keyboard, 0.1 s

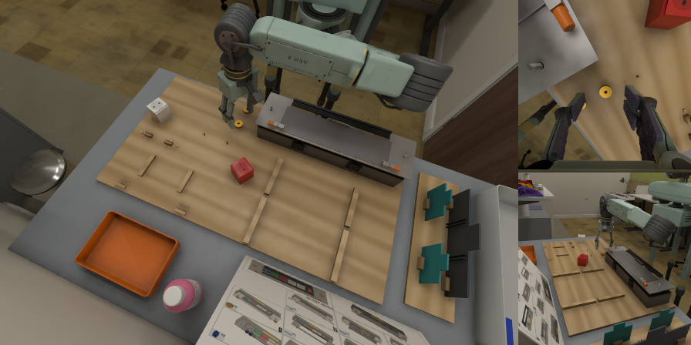R -36 554 443, -1 100 -1, -78 -2 -63, 64. Base. Camera 624, 3 90 42, 100 -4 0

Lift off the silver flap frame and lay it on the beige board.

> d1 r9 e4 z40
